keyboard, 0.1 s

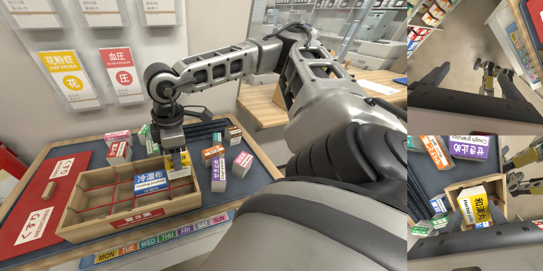R -76 315 274, 0 100 0, 28 0 -96, 55. L -422 271 -163, 0 100 0, 56 0 83, 110. Base. Head -46 41. Camera 466, 0 65 76, 100 0 0

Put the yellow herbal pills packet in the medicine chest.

R> d1 f8 w1 x3
